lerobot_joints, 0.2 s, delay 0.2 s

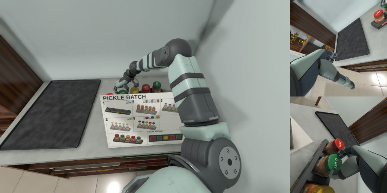R joints 123 25 4 77 -24 -32 -62, 591 -243 116, 0 1 -100, 55 83 1, 49, tips 12 8 104, 20 69 105, 5 69 105, -8 34 51. L joints 170 54 55 138 73 -17 -11, 379 228 321, 0 0 -100, -100 0 0, 81, tips 13 10 103, 18 -89 104, 3 -89 105, -11 -90 102. Torso joints 711. Base. Head -39 49. Camera 116 -49 641, 51 -41 -75, -63 -78 0
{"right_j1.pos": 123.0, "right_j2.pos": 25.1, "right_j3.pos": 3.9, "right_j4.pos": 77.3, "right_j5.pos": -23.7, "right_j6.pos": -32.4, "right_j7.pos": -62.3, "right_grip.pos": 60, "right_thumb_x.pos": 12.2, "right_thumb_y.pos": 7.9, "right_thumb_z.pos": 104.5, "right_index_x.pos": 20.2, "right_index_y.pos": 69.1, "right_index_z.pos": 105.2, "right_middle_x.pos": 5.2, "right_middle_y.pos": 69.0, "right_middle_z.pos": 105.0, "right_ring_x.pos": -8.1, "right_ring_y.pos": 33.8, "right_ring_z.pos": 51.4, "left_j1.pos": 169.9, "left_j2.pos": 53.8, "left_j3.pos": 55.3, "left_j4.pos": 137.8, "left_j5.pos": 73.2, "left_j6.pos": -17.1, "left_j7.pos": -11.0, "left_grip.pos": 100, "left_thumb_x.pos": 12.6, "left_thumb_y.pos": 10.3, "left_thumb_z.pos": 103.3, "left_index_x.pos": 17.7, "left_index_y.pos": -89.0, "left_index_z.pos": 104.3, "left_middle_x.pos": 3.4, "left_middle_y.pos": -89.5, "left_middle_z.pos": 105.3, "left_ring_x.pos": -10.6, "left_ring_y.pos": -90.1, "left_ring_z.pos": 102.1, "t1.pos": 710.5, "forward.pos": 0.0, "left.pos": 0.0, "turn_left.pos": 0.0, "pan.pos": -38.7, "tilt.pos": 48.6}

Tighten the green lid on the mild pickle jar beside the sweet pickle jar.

{"right_j1.pos": 131.9, "right_j2.pos": 21.4, "right_j3.pos": 7.2, "right_j4.pos": 96.5, "right_j5.pos": 0.8, "right_j6.pos": -2.4, "right_j7.pos": -32.5, "right_grip.pos": 42, "right_thumb_x.pos": 14.4, "right_thumb_y.pos": 31.3, "right_thumb_z.pos": 100.6, "right_index_x.pos": 18.8, "right_index_y.pos": 56.7, "right_index_z.pos": 103.4, "right_middle_x.pos": 5.1, "right_middle_y.pos": 56.5, "right_middle_z.pos": 102.2, "right_ring_x.pos": -8.1, "right_ring_y.pos": 33.8, "right_ring_z.pos": 49.1, "left_j1.pos": 169.9, "left_j2.pos": 53.8, "left_j3.pos": 55.3, "left_j4.pos": 137.9, "left_j5.pos": 73.2, "left_j6.pos": -17.0, "left_j7.pos": -10.9, "left_grip.pos": 100, "left_thumb_x.pos": 12.6, "left_thumb_y.pos": 10.3, "left_thumb_z.pos": 103.3, "left_index_x.pos": 17.7, "left_index_y.pos": -89.0, "left_index_z.pos": 104.3, "left_middle_x.pos": 3.4, "left_middle_y.pos": -89.5, "left_middle_z.pos": 105.3, "left_ring_x.pos": -10.6, "left_ring_y.pos": -90.1, "left_ring_z.pos": 102.1, "t1.pos": 711.1, "forward.pos": 0.0, "left.pos": 0.2, "turn_left.pos": 0.0, "pan.pos": -38.6, "tilt.pos": 48.6}
